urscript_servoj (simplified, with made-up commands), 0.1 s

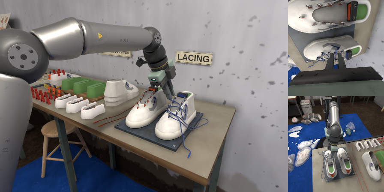R joints -12 20 -23 74 -2 64 84, 641 -86 141, 35 -21 -91, 93 0 36, 12. Torso joints 282. Base. Camera 69 -349 374, 77 52 -36, 56 -83 0
servoj([-0.2075, 0.3560, -0.3985, 1.2969, -0.0281, 1.1197, 1.4732])
rq_move(226)
set_torso([0.282])
set_base([0.000, 0.000, 0.0000])

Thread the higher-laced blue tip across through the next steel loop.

servoj([-0.2747, 0.3688, -0.4295, 1.3111, -0.1219, 1.1006, 1.5633])
